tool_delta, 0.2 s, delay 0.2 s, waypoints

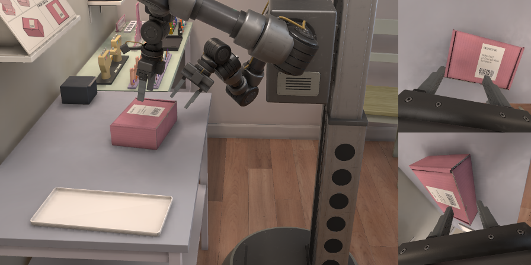R -75 689 1654, -62 75 -25, 79 59 -19, 50. L -180 620 1557, -21 98 6, 24 -1 97, 80. Base. Camera 798, -1 44 90, 100 2 0

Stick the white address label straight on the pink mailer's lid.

R501499499498500501500 L501495498500500499500 B500500500
